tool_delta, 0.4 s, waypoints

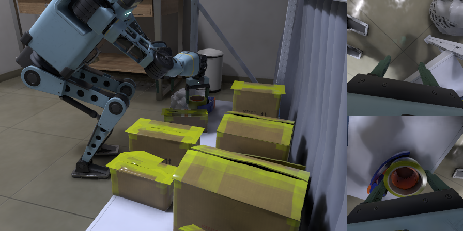R 123 533 1423, 0 100 0, -93 0 -36, 99. L -51 526 1571, 1 100 0, 97 0 26, 74. Base. Camera 899, 0 40 92, 100 0 0

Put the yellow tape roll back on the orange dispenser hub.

R500501506500500500490 L500500500 B500500500
